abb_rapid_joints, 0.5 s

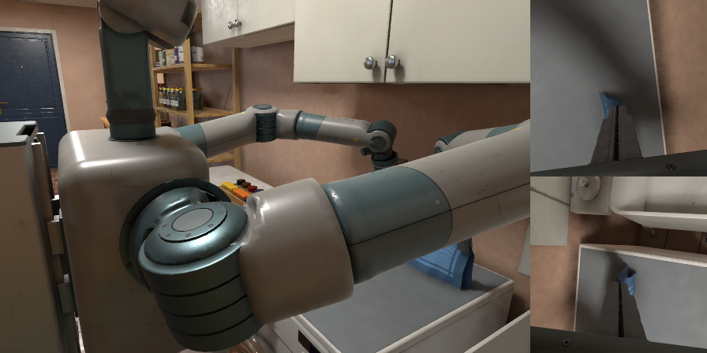R joints 105 21 -110 82 -92 68 -26, 772 -106 124, 34 0 -94, -94 2 -34, 3. L joints 99 22 -99 80 -98 75 148, 777 108 122, 33 0 -94, 94 -2 33, 3. Torso joints 668. Base. Camera -24 -514 505, 48 83 -27, 87 -50 0
T_ROB_R: MoveAbsJ [105.4,21.0,-110.3,82.1,-91.9,67.8,-26.4], vmax, fine, tool0;
T_ROB_R: g_MoveTo 2.5;
T_ROB_L: MoveAbsJ [98.5,22.4,-98.9,80.4,-98.3,75.2,148.4], vmax, fine, tool0;
T_ROB_L: g_MoveTo 2.5;
Set_torso [667.8];
Set_base [0.0,0.0,0.0];

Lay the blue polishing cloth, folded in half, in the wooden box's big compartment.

T_ROB_R: MoveAbsJ [109.6,16.5,-110.0,90.5,-98.0,69.0,-11.3], vmax, fine, tool0;
T_ROB_R: g_MoveTo 4.2;
T_ROB_L: MoveAbsJ [102.6,34.3,-99.5,95.4,-103.2,72.9,151.4], vmax, fine, tool0;
T_ROB_L: g_MoveTo 4.6;
